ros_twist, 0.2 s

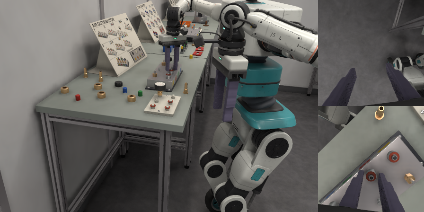R 313 -263 937, 0 0 -100, 96 30 0, 33. L 300 400 1029, 0 0 -100, 0 -100 0, 68. Base. Camera 595 1098 1390, -15 -89 -43, -99 15 2

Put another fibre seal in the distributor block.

right_twist: {linear: {x: 0.003, y: 0.026, z: 0.065}, angular: {x: 0.00, y: 0.00, z: 0.00}}
right_gripper: {position: 0.036}
left_twist: {linear: {x: 0.000, y: 0.000, z: 0.000}, angular: {x: 0.00, y: 0.00, z: 0.00}}
left_gripper: {position: 0.068}
cmd_vel: {linear: {x: 0.000, y: 0.000}, angular: {z: 0.00}}
